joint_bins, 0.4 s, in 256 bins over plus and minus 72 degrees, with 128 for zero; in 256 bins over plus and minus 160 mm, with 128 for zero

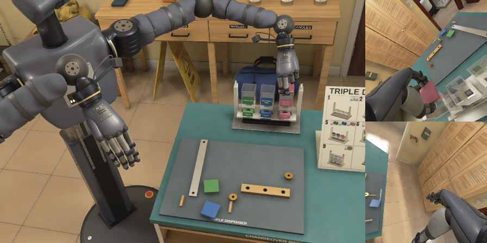R joints 112 30 -79 112 -101 98 -100, 483 -58 446, 0 0 -100, 100 0 0, 96, tips 15 -12 123, 21 106 124, 4 106 125, -13 107 122, -28 104 102. L joints 80 88 -89 67 129 -65 -89, 462 619 212, 16 13 -98, -60 80 1, 46, tips 15 -16 125, 24 -77 125, 6 -77 125, -10 -42 56, -22 -41 51. Torso joints 833. Base. Camera 1115 -275 1123, -60 39 -70, 63 77 -12

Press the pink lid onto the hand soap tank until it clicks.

128 128 128 128 128 128 128 255 128 128 128 128 128 128 128 128 128 128 128 128 128 128 128 125 127 127 120 134 125 119 83 127 128 128 128 128 128 128 128 128 128 127 127 128 127 128 128 128 128 128
